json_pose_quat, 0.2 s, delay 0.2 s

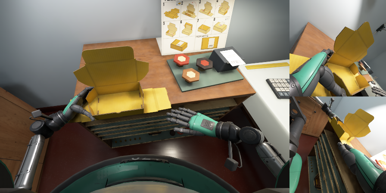R 256 -181 823, 12 19 -97, 52 83 23, 29, tips 55 104 74, 27 143 97, 4 153 102, -18 145 97, -40 123 85. L 370 212 876, 12 -98 -14, -99 -12 -2, 96, tips 15 33 109, 21 -127 109, 4 -126 112, -13 -123 111, -28 -119 91. Base. Head 0 54. Camera 94 -1 1358, 54 0 -84, 0 -100 0
{"right": {"position": [0.256, -0.181, 0.823], "rotation": [0.031, 0.274, 0.955, 0.109], "gripper": 0.029, "thumb": [0.055, 0.104, 0.074], "index": [0.027, 0.143, 0.097], "middle": [0.004, 0.153, 0.102], "ring": [-0.018, 0.145, 0.097], "little": [-0.040, 0.123, 0.085]}, "left": {"position": [0.370, 0.212, 0.876], "rotation": [0.430, 0.559, -0.506, 0.497], "gripper": 0.096, "thumb": [0.015, 0.033, 0.109], "index": [0.021, -0.127, 0.109], "middle": [0.004, -0.126, 0.112], "ring": [-0.013, -0.123, 0.111], "little": [-0.028, -0.119, 0.091]}, "base": [0.000, 0.000, 0.000], "head": [0.000, 0.949]}

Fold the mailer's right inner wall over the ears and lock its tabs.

{"right": {"position": [0.254, -0.157, 0.770], "rotation": [0.046, 0.331, 0.933, 0.131], "thumb": [0.056, 0.104, 0.074], "index": [0.026, 0.143, 0.097], "middle": [0.004, 0.153, 0.103], "ring": [-0.017, 0.145, 0.097], "little": [-0.040, 0.123, 0.084]}, "left": {"position": [0.371, 0.210, 0.868], "rotation": [0.451, 0.554, -0.487, 0.503], "thumb": [0.015, 0.030, 0.111], "index": [0.020, -0.124, 0.110], "middle": [0.004, -0.126, 0.111], "ring": [-0.013, -0.122, 0.112]}}
